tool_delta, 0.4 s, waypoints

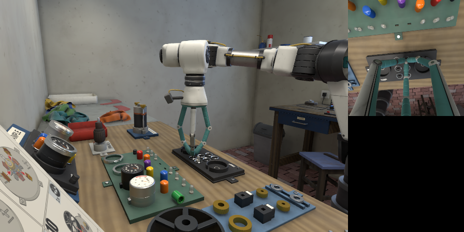R 61 238 617, 0 100 0, 14 0 99, 5, tips 0 -8 199, 8 5 199, -8 5 199. Camera 1126, 0 20 98, 100 -1 0

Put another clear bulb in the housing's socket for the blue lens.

R499500507500500500495t500510497i485493494m513491494
